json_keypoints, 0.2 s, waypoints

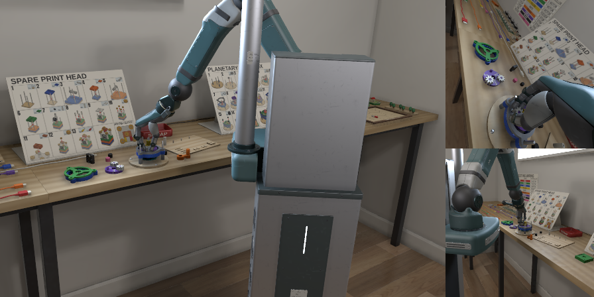R 208 487 64, 0 0 -100, 32 95 0, 12, tips 15 32 124, 23 53 124, 6 64 126. Base. Camera -1191 221 558, 94 1 -33, 2 -100 4
{"arm": {"points": [207.7, 486.6, 183.6, 202.7, 471.5, 63.6, 212.9, 501.8, 63.6], "thumb": [15.3, 31.7, 123.6], "index": [22.6, 53.5, 123.8], "middle": [5.8, 63.8, 125.9]}, "base": [0.0, 0.0, 0.000]}

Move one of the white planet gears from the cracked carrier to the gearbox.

{"arm": {"points": [207.7, 486.7, 183.2, 204.6, 477.1, 63.2, 211.1, 496.4, 63.2], "thumb": [15.2, 34.8, 123.1], "index": [22.6, 54.8, 123.8], "middle": [6.0, 58.7, 123.9]}}
